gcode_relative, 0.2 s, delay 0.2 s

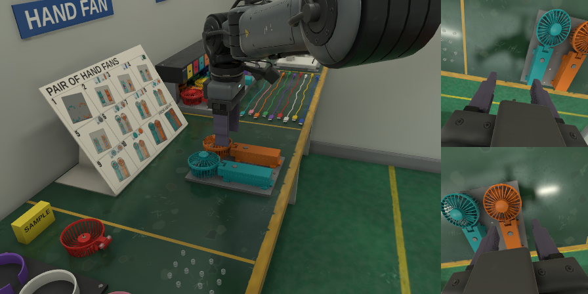R 201 -84 125, 0 1 -100, -2 -100 -1, 57. L 138 120 183, 0 0 -100, -1 -100 0, 60. Base. Camera -68 736 524, 29 -81 -50, -94 -33 -2

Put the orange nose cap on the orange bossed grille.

T1 G91 G1 X-25.4 Y-20.4 Z21.6 A0.0 B0.0 C0.0 S59.8
